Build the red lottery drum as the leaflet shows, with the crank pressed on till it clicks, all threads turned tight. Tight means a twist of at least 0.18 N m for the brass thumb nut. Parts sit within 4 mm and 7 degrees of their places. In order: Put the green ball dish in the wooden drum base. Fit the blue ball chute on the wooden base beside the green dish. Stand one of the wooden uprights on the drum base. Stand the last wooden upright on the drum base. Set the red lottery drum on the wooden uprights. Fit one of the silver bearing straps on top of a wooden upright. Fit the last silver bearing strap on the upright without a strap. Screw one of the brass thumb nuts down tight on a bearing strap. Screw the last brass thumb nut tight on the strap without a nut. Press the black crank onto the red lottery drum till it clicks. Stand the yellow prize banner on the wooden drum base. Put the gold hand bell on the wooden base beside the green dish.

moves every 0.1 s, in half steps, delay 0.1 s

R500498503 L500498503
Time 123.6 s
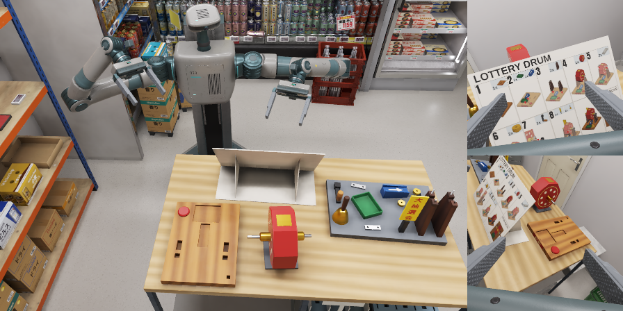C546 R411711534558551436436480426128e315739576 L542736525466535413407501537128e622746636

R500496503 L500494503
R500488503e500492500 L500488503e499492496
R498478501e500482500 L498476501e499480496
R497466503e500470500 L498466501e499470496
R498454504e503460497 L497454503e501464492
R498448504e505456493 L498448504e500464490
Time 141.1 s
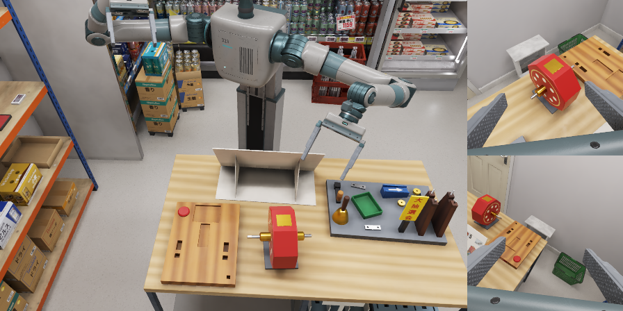C546 R409653533518551416407480468128e347681617 L563719444453568443418491556128e652710534

L458498506505502496500e484470461
L462498508506502495500e484466461
L466496510505500493500e488462466
L472496510505500493500e487460469
L479496509504498492500e487456472
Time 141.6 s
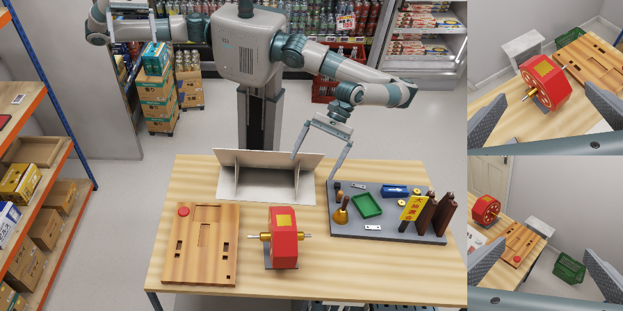C546 R409653533518551416407480468128e347681617 L554719445456572447418492557128e649704526

L486494509505496491500e490452475
L494496508504494489500e495450481
L501494507502492490500e493448485
L508494506502490490500
L516492507502488490500
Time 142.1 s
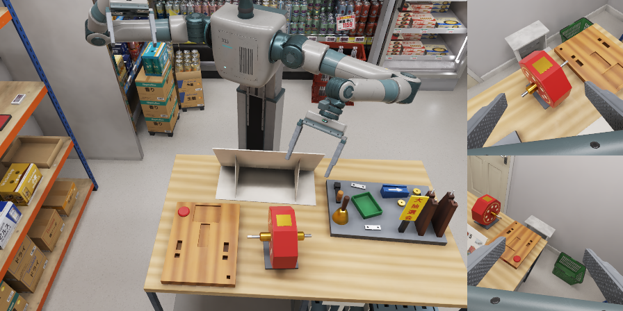C546 R409653533518551416407480468128e347681617 L552719446463576447415496553128e647696521

L525496508504488489500
Re499502498 L532494507502486490500e502452506
L538494505502484490500e506452511
L548492507502480490500e510448518
L559488509501478489500e514440527
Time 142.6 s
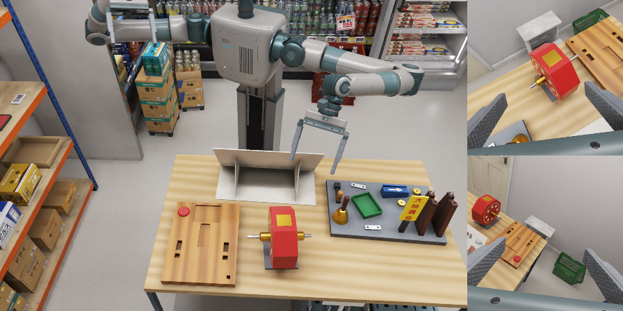C546 R409653533518551416407480468128e347681617 L557718447474580446411501545128e647687521

L563494513501478492500e513450531
L563496513501478492500e513468528
L564498515502476493500e514482527
L565498513503476495500e512482527
L567500515502476496500e517488533
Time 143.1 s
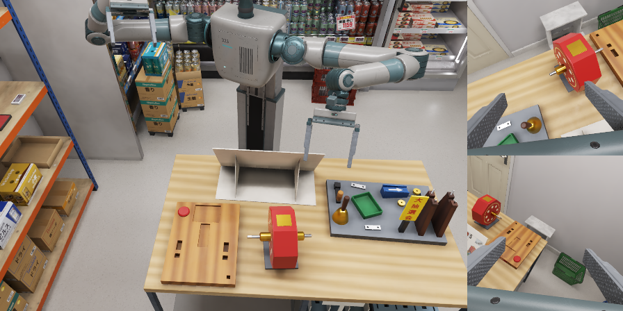C546 R409653533518551416407480468128e347680617 L571717449490582443404507527128e651674530

L568502517502476496500e515488534
L568502519500476497500e515496534
L567504522502474499500e515498534
L566504523503476500500e516502536
L563506523503476500500e516502536
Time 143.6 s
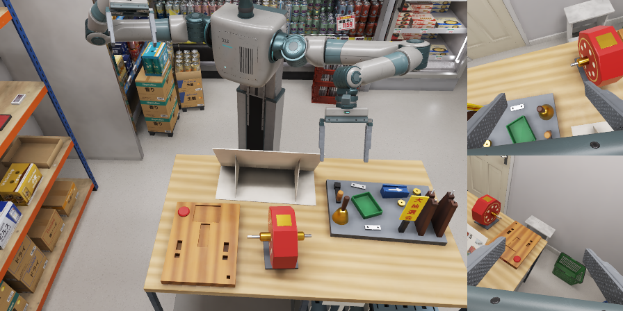C546 R409653533518551416407480468128e347681617 L584718452500582443401508511128e654672537

L562508524503476500500e515504534
L560512526501476502500e514506535
L556512527503478503500e514508535
L551512528503480503500e512510534
L546514527503482503500e511514530
